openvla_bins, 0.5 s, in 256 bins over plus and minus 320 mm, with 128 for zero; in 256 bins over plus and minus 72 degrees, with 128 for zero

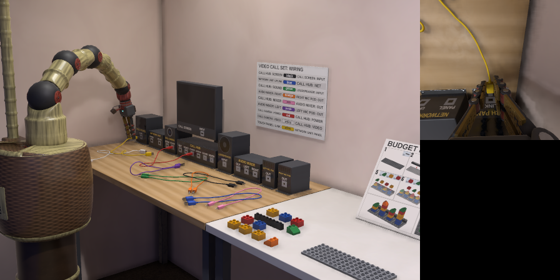R -435 -26 2902, 14 93 33, -62 -18 76, 18. Base. Camera 1451, 0 -98 -21

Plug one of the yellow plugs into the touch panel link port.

134 127 133 128 130 128 0 128 128 128
